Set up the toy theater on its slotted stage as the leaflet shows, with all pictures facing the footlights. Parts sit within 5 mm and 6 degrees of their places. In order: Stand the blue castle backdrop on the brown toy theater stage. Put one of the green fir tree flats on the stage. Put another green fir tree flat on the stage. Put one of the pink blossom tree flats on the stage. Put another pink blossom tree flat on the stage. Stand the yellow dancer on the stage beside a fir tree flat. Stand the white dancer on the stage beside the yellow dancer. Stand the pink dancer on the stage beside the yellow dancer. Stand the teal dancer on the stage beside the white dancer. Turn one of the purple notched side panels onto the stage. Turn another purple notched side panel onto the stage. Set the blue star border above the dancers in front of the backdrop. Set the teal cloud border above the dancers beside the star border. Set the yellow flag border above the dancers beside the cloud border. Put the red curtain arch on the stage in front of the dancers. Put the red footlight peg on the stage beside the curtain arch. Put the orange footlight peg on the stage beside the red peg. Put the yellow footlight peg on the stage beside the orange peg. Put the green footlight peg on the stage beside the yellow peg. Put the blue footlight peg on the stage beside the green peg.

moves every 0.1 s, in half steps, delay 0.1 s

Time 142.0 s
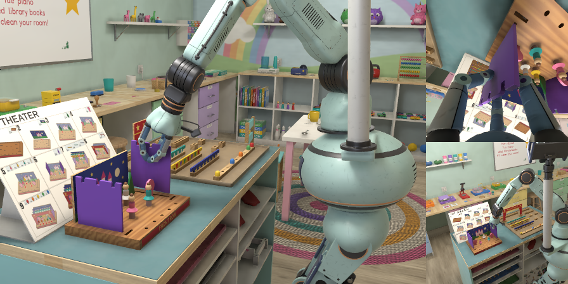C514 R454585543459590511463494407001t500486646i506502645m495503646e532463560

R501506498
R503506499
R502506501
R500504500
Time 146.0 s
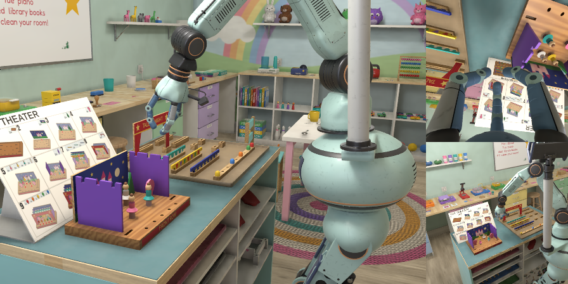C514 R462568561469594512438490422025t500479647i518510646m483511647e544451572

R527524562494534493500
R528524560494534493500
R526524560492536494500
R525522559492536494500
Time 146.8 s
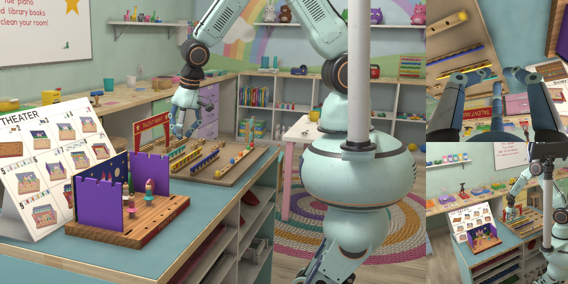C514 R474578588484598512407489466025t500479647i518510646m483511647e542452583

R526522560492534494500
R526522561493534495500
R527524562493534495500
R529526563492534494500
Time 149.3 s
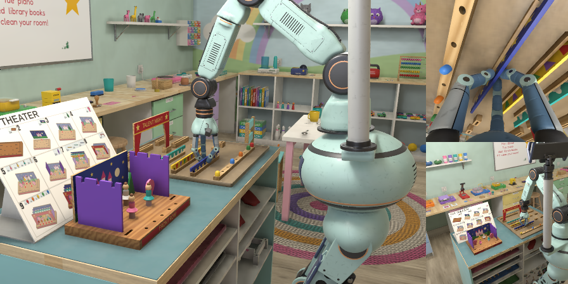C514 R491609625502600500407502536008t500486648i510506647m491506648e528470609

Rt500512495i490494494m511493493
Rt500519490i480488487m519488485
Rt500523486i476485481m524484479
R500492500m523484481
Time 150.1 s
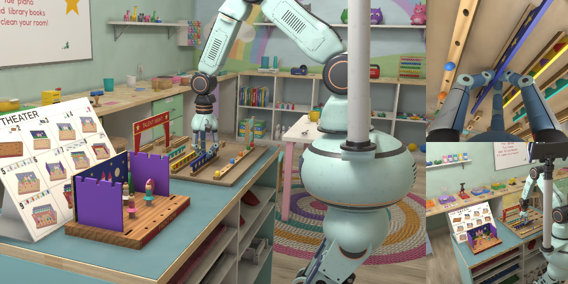C514 R491604625502600500407501536001t500489646i506505645m496505645e530467608

R487412475
R475414457
R464424438
R458438425
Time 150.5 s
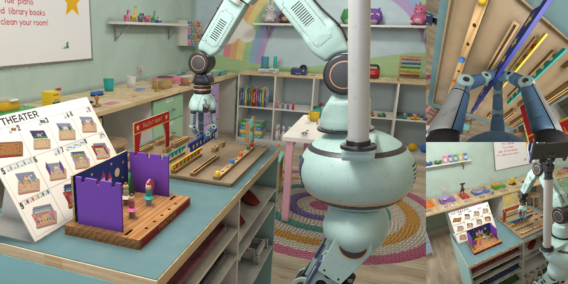C514 R488586620501600500407501536001t500489646i506505645m496505645e539457601

R454452416
R451462411
R448470410
R448476410
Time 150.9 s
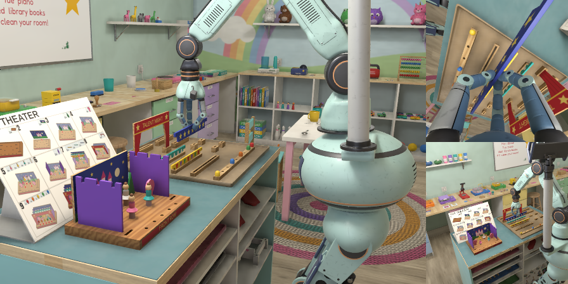C514 R479575602502600501407502536001t500489646i506505645m496505645e541454592

R449482408499500502500
R449484408
R447482407
R449482408
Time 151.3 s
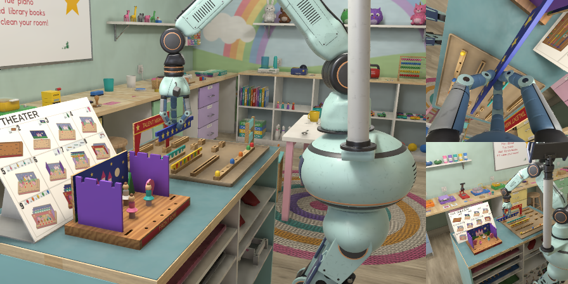C514 R467570581501600501407501536001t500489646i506505645m496505645e536456583

R450482409499498502500
R449484408
R449484408
R449484408
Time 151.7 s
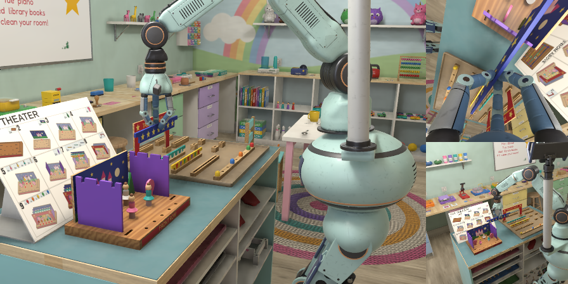C514 R456566561501600501406501535001t500489646i506505645m496505645e530462574

R449482408499500502500
R447484407
R447490407
R451502413
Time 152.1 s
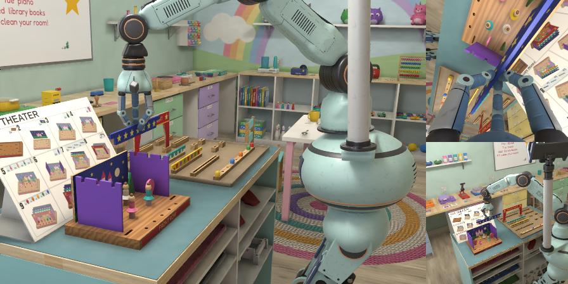C514 R445562540501600501406500535001t500489646i506505645m496505645e523472564

R455514419
R463530436
R476544459
R488546482
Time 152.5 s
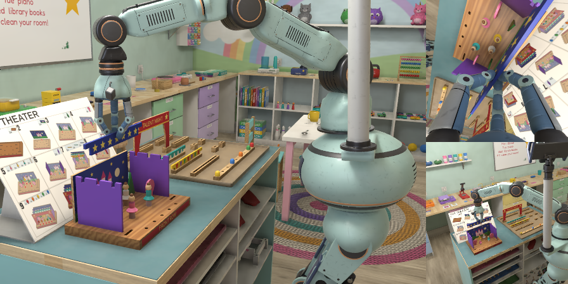C514 R435565523501600501406501535001t500489646i506505645m496505645e515489553

R496538494
R500524500499500502500
hold
R499502502499500502500
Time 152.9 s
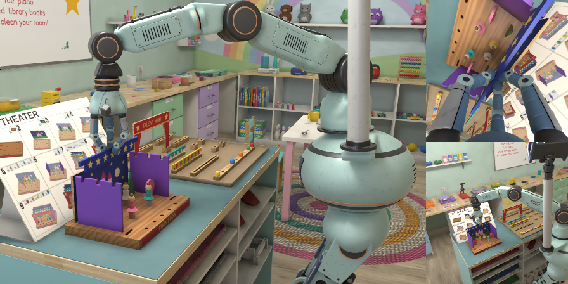C514 R434573520500600500406500535001t500489646i506505645m496505645e513495552

hold
R500500500
R500504500
R502516501499502497500
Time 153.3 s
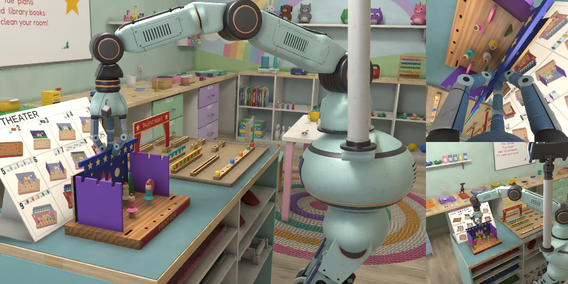C514 R434574521500600500406500535001t500489646i506505645m496505645e513494552

R503518503498502495500
R501512503
R500510500
R500516500
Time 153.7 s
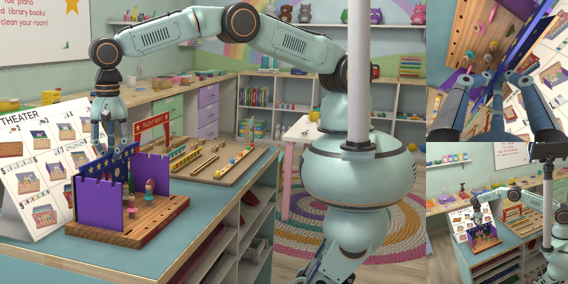C514 R434577521502600499407502536001t500489646i506505645m496505645e512496552

R500520500
R500518500
R500514500
R500514500
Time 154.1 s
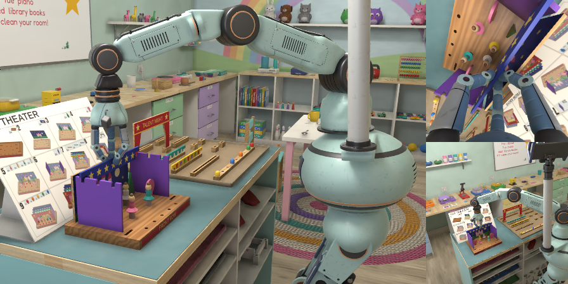C514 R434580521502600499407502536001t500489646i506505645m496505645e512498552

R500514500
R500512500
R500508500
hold
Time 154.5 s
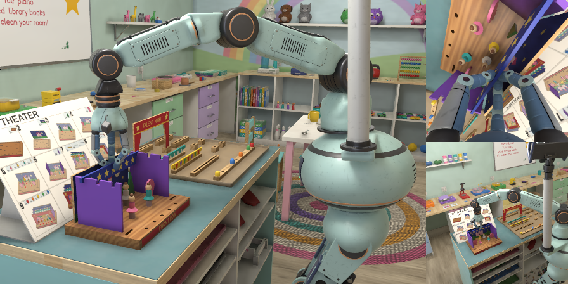C514 R434583521502600499407502536001t500489646i506505645m496505645e511499552

hold
Rt500511494i488492492m512492491
Rt500499500i499500500m501500500
Rt500498500i502501500m498501500
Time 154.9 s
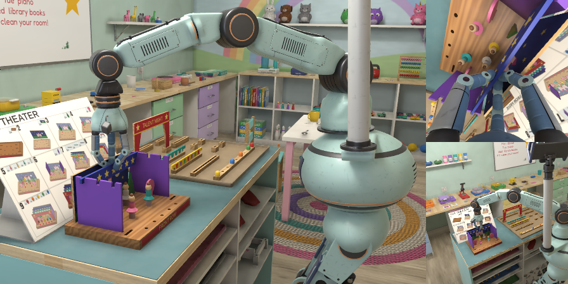C514 R434584521502600499407502536002t500488647i506505645m495505645e511499552

R500502500t500496500i503502500m497502500
Rt500494500i506503500m492503500
Rt500494500i506502501m492503501
Rt500497500i506502501m493502501
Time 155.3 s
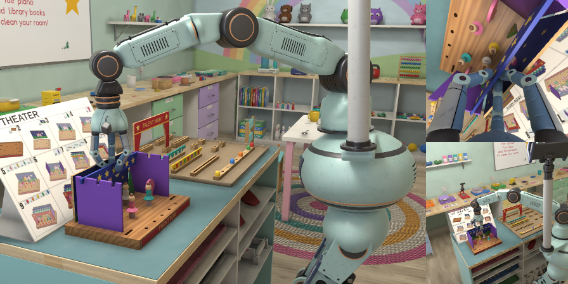C514 R434584521502600499407502536013t500483647i511508645m490508646e511499552

hold
R500490500t500501500m498500500
R500476500
R500462509m499500500
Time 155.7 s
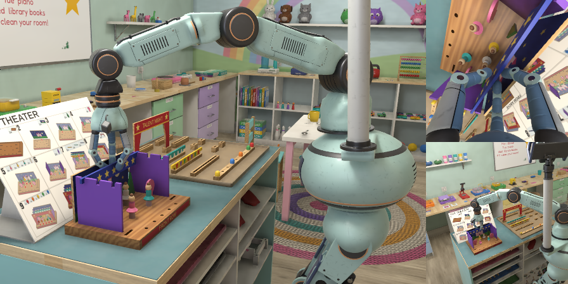C514 R434582521502600499407502536020t500481647i515509646m485509647e511499552

R505452524
R512456549
R518474578
R520496598
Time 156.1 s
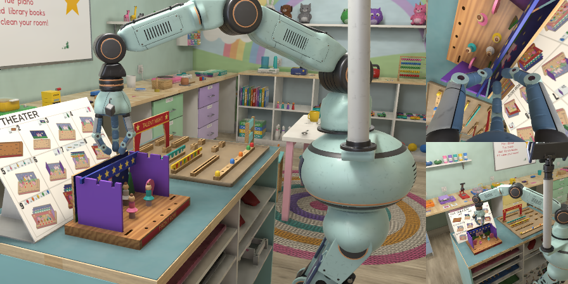C514 R436573528501600499407502536020t500481647i515509646m484509647e514491555

R522508604
R522514604
R521516601
R522516604502500501500
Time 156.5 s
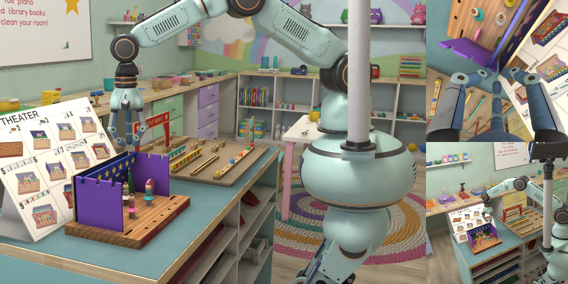C514 R440575551501600499407502536020t500481647i515509646m484509647e517479567

R522516604
R522516604
R522516604
R522516604
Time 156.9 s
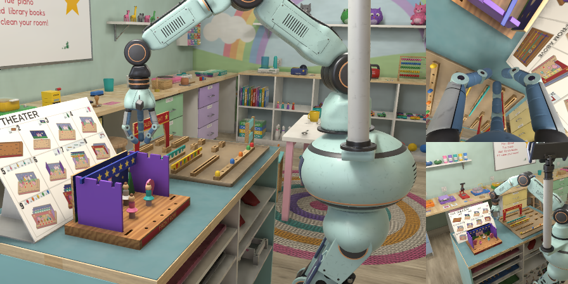C514 R445579574501600499407501536020t500481647i515509646m484509647e519474578

R521516603
R521516603
R521516601
R521516601
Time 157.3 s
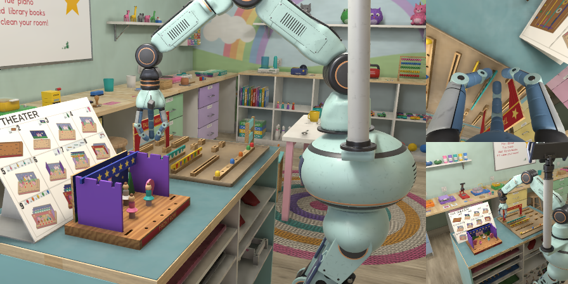C514 R450583597501600499407501536020t500481647i515509646m484509647e521472589

R522516604502500501500
R522518604
R521522601
R520532594
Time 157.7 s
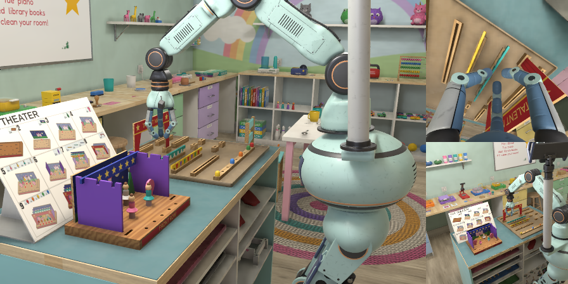C514 R455586620500600500407501536020t500481647i515509646m484509647e522473600

R517540582
R512546562
R508550541
R506546522
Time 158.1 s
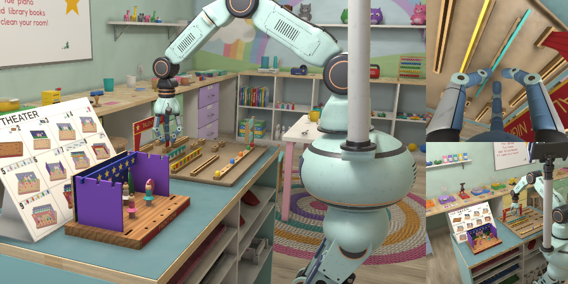C514 R458596636501600500407501536020t500481647i515509646m484509647e521479610

R502538510
R501524503
hold
hold
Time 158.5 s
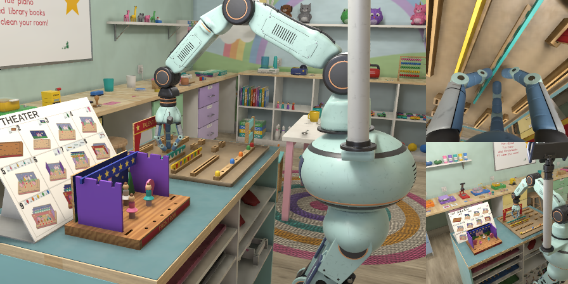C514 R459603638501600500407501536020t500481647i515509646m484509647e519484612

hold
hold
R498516499
R499530497
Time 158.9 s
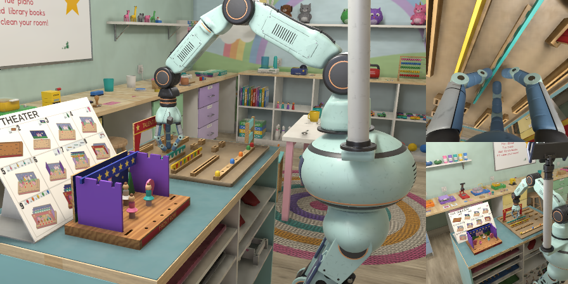C514 R458603638501600500407500536020t500481647i515509646m484509647e519484612

R501532498
R500526500
R500514500
hold
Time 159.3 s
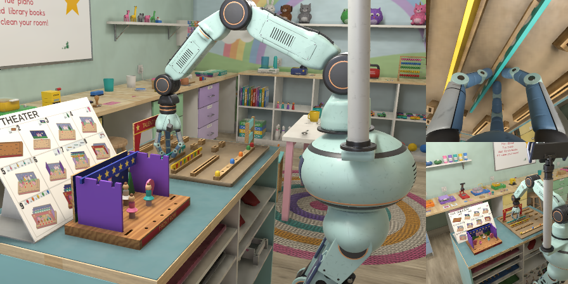C514 R458609638501600500407501536020t500481647i515509646m484509647e517488613

hold
Rt500506500i497498501m504498500
hold
Rt500506500i496497500m504497500
Rt500501500i495497500m505497500
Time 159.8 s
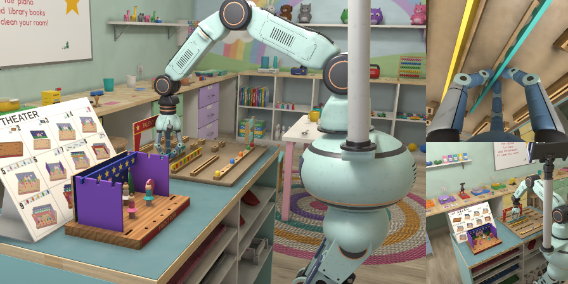C514 R458609638501600500407500536015t500486647i514508647m486508647e517488613

Ri495497500m505497500
Ri495497499m505497499
Ri494496499m505497499
Ri499499499m505497499
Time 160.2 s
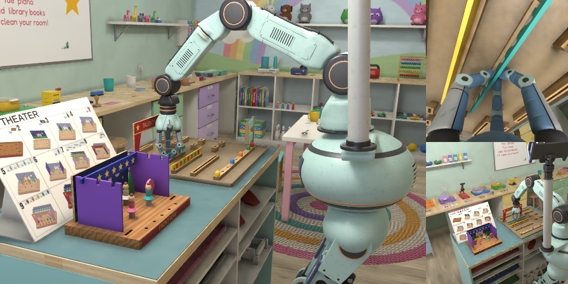C514 R458609638501600500407500536007t500486648i509506647m491505647e517488613

Rt500503498i499499499m501499499
Rt500511495i489493493m510494493
Rt500519490i480488485m519488485
Rt500523487i475485479m524485480
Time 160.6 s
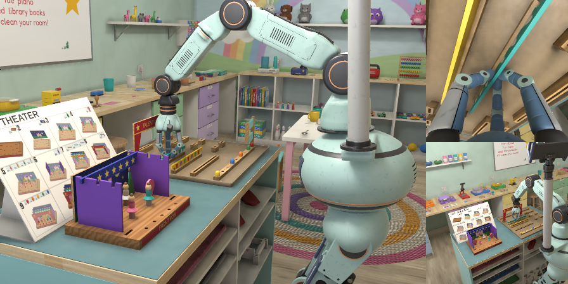C514 R458609638501600500407500536004t500486647i507505646m494505646e517488613

Ri476485480
hold
R500498500
R500484500499500497500
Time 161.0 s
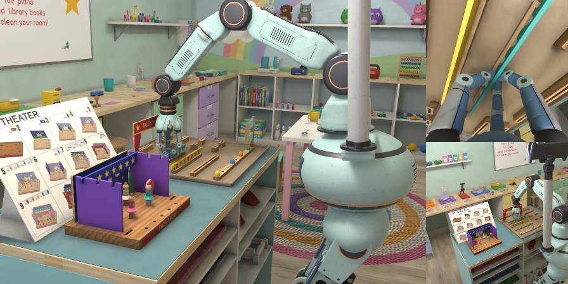C514 R458609638501600500407501536001t500488646i505504645m495504645e517488613

R500466500
R500446496
R500430489
R497420468
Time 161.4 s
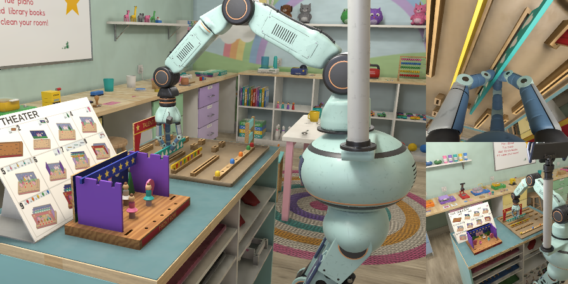C514 R459600637502600500407502536001t500488646i505504645m495504645e519484612

R493418447
R489426425500498500500
R488438412
R489450406
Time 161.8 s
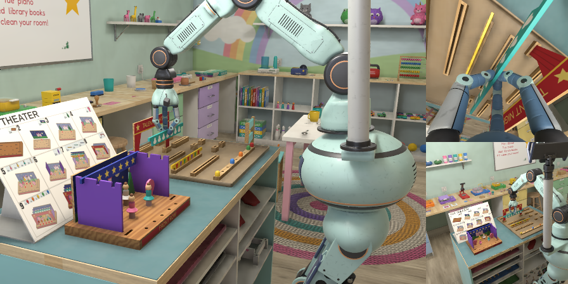C514 R457584624501600500406501535001t500488646i505504645m495504645e524473604

R487458400
R486466398
R486472398
R486472398
